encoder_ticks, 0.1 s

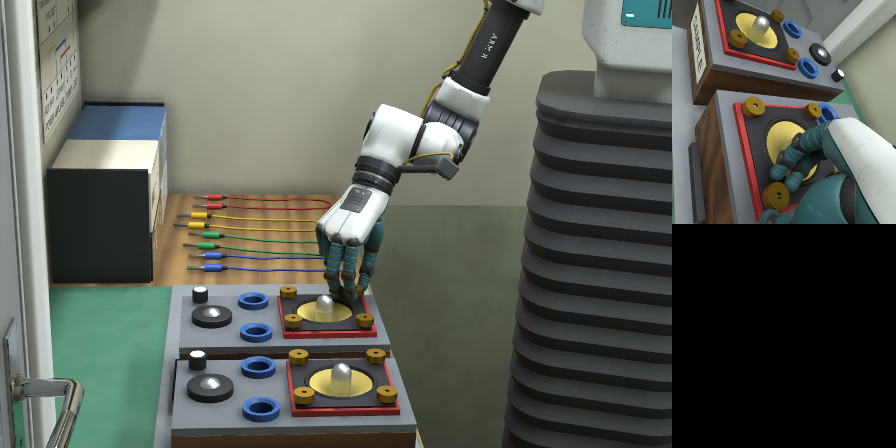R joints -1 22 107 7 -72 27, 440 -367 131, 0 0 -100, 94 -34 0, 24, tips 15 27 124, 24 67 125, 5 65 124, -10 42 57, -22 41 51. Torso joints 452. Base. Camera 1743 -95 697, -92 -21 -34, -24 97 4
2039,2302,3269,2123,1230,2352,24,15,27,124,24,67,125,5,65,124,-10,42,57,-22,41,51,452,0,0,2048

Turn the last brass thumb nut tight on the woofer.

2021,2425,3269,2409,1308,2085,27,15,26,124,24,68,126,6,67,125,-10,41,62,-21,40,57,452,0,0,2048
